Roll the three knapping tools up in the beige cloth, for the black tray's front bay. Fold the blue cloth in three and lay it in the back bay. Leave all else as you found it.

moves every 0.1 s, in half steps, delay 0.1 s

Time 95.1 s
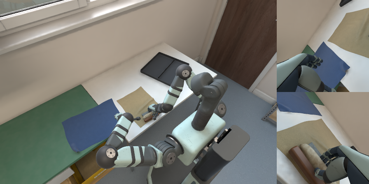C549 R524771424500600500440500580026t513528603i518567605m504567605r490564602e564667425 L470750392500600500551500414081t513511603i518411604m503410606r489410602e466678310

hold
hold
hold
hold
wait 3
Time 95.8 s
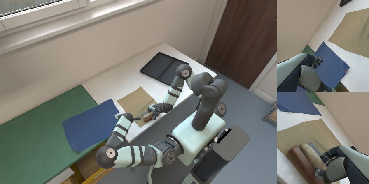C549 R524771425500600500440500580025t513529602i518567605m504567605r490564602e564667425 L470750392500600500551500414081t513511603i518411604m503410606r489410602e466678310

hold
hold
hold
Rr500499500
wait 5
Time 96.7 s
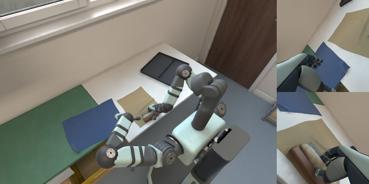C549 R524771425500600500440500580025t513529602i518567605m504567605r490564602e564667425 L470750392500600500551500414081t513511603i518411604m503410606r489410602e466678310

hold
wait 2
R504494498
R504484498
R503466500t500501500i500498500m500499500r500499500
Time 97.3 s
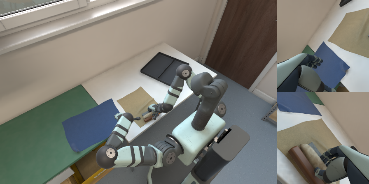C549 R524771424500600500440500580024t513529603i517566605m504566605r490563602e565666425 L470750392500600500551500414081t513511603i518411604m503410606r489410602e466678310

R503452500t500502500i500498500m500498500r500499500e532472505
R503446500t500503500i500498500e536470506
R503450500t500495502i500498500m500498500r500497500e534472502
R503470500t500497502i500496500m500496500r500495500e521484499
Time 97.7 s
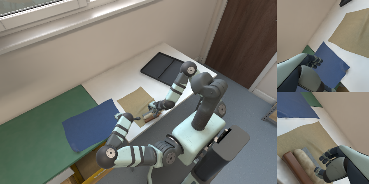C549 R524761424500600500440500580020t513531603i517563605m504564605r490562602e572660426 L471750392500600500550500414081t513511603i518411604m503410606r489410602e466678310

R503490500t500498501i500496500m500496500r500495500e507496501
R501498498t500502500i500496500m500496500r500495500
Rt500503500i500496500m500496500r500495500
Ri500496500m500496500r500495500
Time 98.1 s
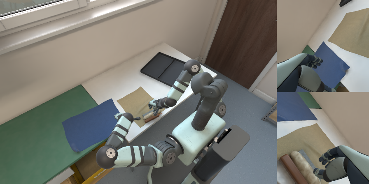C549 R524758424501600500440500580018t513528604i517559605m504560605r490557602e573659425 L470750392500600500551500414081t513511603i518411604m503410606r489410602e466678310

Rt500502500i500496500m500496500r500495500
Rt500503500i500496500m500496500r500495500
Ri500496500m500496500r500495500
Rt500503500i500496500m500496500r500495500
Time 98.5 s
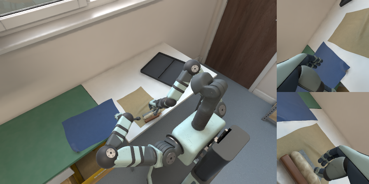C549 R524758424500600500440500580011t513531604i517554605m504555605r490551602e573659425 L470750392500600500551500414081t513511603i518411604m503410606r489410602e466678310

Rt499503500i500496500m500496500r500495500
Rt499503500i500496500m500496500r500495500
Rt500503500i500496500m500496500r500495500
Rt500503500i500496500m500496500
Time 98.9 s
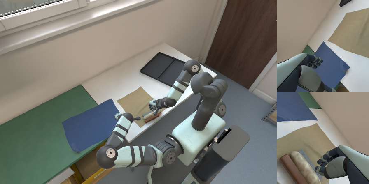C549 R524758424500600500440500580003t512534604i517549605m504551605r490545602e573659425 L470750392500600500551500414081t513511603i518411604m503410606r489410602e466678310

Ri500495500m500496500
Ri500495500m500496500
Ri500495500m500496500
Rm500496500
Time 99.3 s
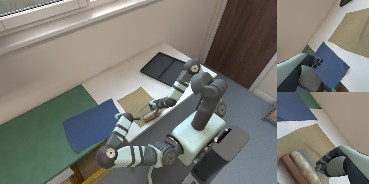C549 R524758424500600500440500580000t512536605i517545606m504546605r490542602e573659425 L470750392500600500551500414081t513511603i518411604m503410606r489410602e466678310

Rt501505499i500496499m500499500
Rt501512496i499493497m500498499
Rt501506498i500496498m500500499
Ri500496499
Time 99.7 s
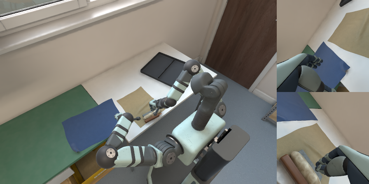C549 R524758424500600500440500580000t512537604i517544606m504544605r490542602e573659425 L470750392500600500551500414081t513511603i518411604m503410606r489410602e466678310

hold
hold
hold
hold
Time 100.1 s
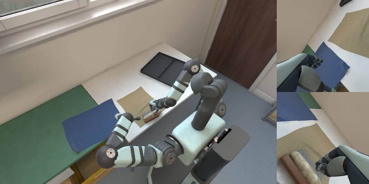C549 R524758424500600500440500580000t512537604i518543606m504544604r490542602e573659425 L470750392500600500551500414081t513511603i518411604m503410606r489410602e466678310

hold
hold
Ri500497498
Rt501504498
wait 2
Ri500499499
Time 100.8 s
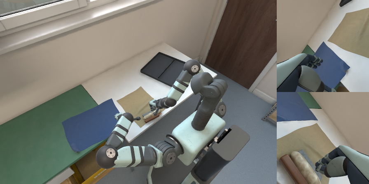C549 R524758424500600500440500580000t511535604i518541605m504544604r490542602e573659425 L470750392500600500551500414081t513511603i518411604m503410606r489410602e466678310

Rt501505499
Ri500500499
hold
Rt501505498
Rt501504498
hold
hold
hold
hold
hold
Ri500501500
hold
hold
hold
hold
Rt500504499
hold
hold
Rt501504498
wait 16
R509506492500502500500t500502499i501502500m500501500r500502500
R515512481t500493501i502510502m500508501r499508500
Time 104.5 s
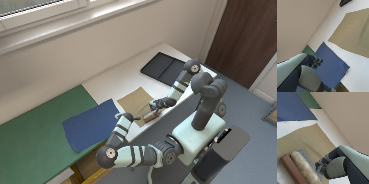C549 R524758424500600500441500580000t511535603i518541605m504544604r490542602e573659425 L470750392500600500551500414081t513511603i518411604m503410606r489410602e466678310

R516514477500504500500t500483501i501518502m500514501r500517500
R516516480t500480501i500522501m500516501r500519500
R516516480500504500500t501484500i500518500m500512500
R517516478t501492499i499511498
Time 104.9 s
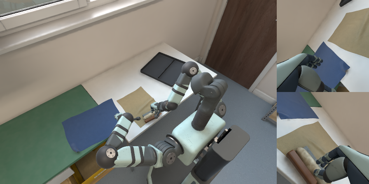C549 R527762420501600500443500582025t511520605i519557608m504558605r489559602e569660421 L470750392500600500551500414081t513511603i518411604m503410606r489410602e466678310

R517516478499502502500i499504498
R516516480499502502500
R514518483500504500500
R511520486t500501501
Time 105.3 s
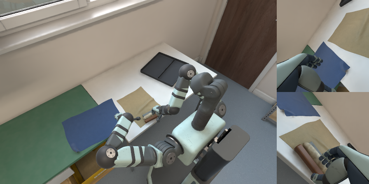C549 R530766415500600500444500583035t512515604i518564606m504562605r489563602e564662416 L470750392500600500551500414081t513511603i518411604m503410606r489410602e466678310

R507520491t501501501i500499500e477522497
R504520498e480528509
R498514506e487526520
R492508514e496520527
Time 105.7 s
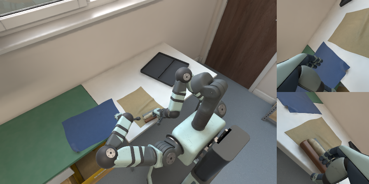C549 R531770414500600500445500584034t513516604i518563606m504562605r489563602e560667418 L470750392500600500551500414081t513511603i518411604m503410606r489410602e466678310

R488502518e503514525
R489500517
R489500517
R490500515m500501501
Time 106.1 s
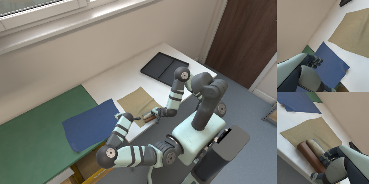C549 R528771417500600500445500584033t513516605i518563606m503562605r489563602e561668422 L471750392500600500550500414081t513511603i518411604m503410606r489410602e466678310

R499500504
R508498493m500502501
R509498492
hold
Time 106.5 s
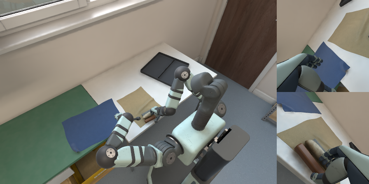C549 R528771418500600500445500584034t513516605i518562606m504562606r489563602e561668422 L470750392500600500551500414081t513511603i518411604m503410606r489410602e466678310

R502500497
hold
hold
hold
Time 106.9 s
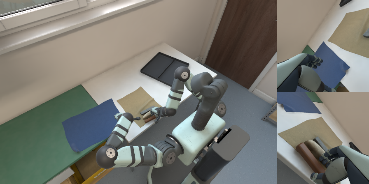C549 R528771418500600500445500584034t513516605i518562606m504563606r489563602e561668422 L470750392500600500551500414081t513511603i518411604m503410606r489410602e466678310

R495504496502504501500
R489510494500508500500
R489514494500506500500
R494516495500504500500
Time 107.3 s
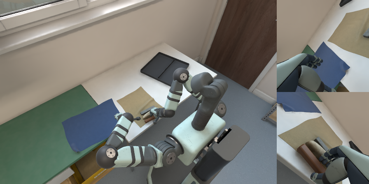C549 R526773417500600500448500586034t513516605i518562606m504563606r489563602e558670419 L470750392500600500551500414081t513511603i518411604m503410606r489410602e466678310

R498518499
R503518500
R503512500
hold
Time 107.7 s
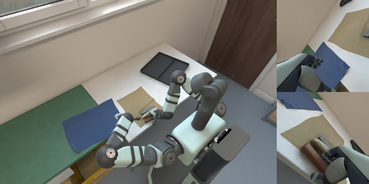C549 R525776416501600500449500586034t513516605i518562606m504563605r489563602e556673419 L470750392500600500551500414081t513511603i518411604m503410606r489410602e466678310

hold
Rm500500499
Rt500504500i500495500m500496500r500496500
Rt500505500i500494500m500495500r500495500
R503500500t500505500i500494500r500495500
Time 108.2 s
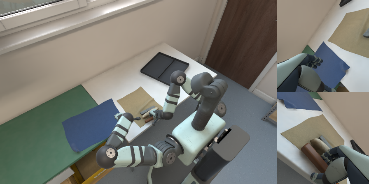C549 R525776416500600500449500586031t513517605i518561606m503561605r489561602e556673419 L470750392500600500550500414081t513511603i518411604m503410606r489410602e466678310

Rt500505500i500493500m500495500r500495500
Rt500504500i500493500m500495500r500495500
Rt500504500i500492499m500495500r500495500
Rt500504500i500492499m500495500r500494500
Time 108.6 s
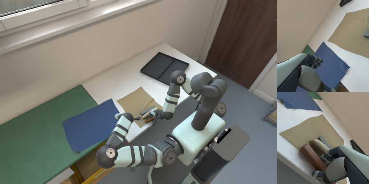C549 R525776417500600500449500586020t513523605i518555606m504555605r489555602e556673419 L470750392500600500551500414081t513511603i518411604m503410606r489410602e466678310

Rt499500500i500496499m500494500r500494500
Rt500506498i499494498m500498499r500493500
Rt501516496i499489497m500496498r500497499
Rt502525492i499486495m500494497r500496498
